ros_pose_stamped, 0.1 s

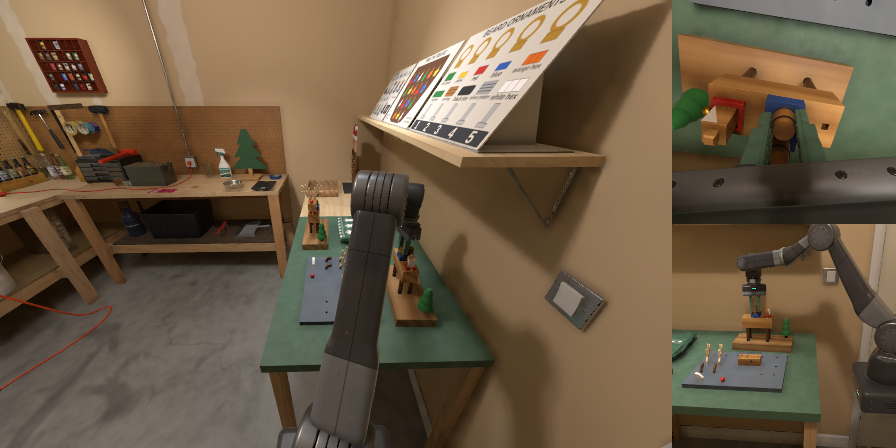R 629 -271 203, 0 1 -100, 97 23 0, 21. Base. Camera -77 -3 693, 88 -2 -47, -2 -100 0
pose: {position: {x: 0.6289, y: -0.2712, z: 0.2033}, orientation: {x: -0.619, y: -0.785, z: -0.002, w: 0.002}}
gripper: {position: 0.0211}
base: {forward: 0.0000, left: 0.0000, turn_left: 0.000}

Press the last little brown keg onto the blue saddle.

pose: {position: {x: 0.6286, y: -0.2706, z: 0.1952}, orientation: {x: -0.619, y: -0.785, z: -0.002, w: 0.002}}
gripper: {position: 0.0001}
